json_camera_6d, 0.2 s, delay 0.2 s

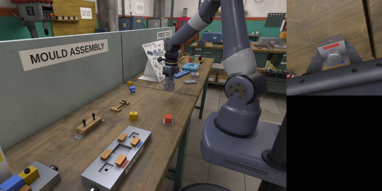R 151 -60 971, 0 91 40, 51 -34 79, 50. Base. Camera 423, 1 -91 -41
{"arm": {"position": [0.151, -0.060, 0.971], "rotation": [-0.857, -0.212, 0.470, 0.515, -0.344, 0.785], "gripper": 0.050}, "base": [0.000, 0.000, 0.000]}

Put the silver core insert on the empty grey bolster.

{"arm": {"position": [0.107, -0.044, 0.871], "rotation": [-0.980, -0.083, 0.183, 0.201, -0.393, 0.897], "gripper": 0.040}, "base": [0.000, 0.000, 0.000]}
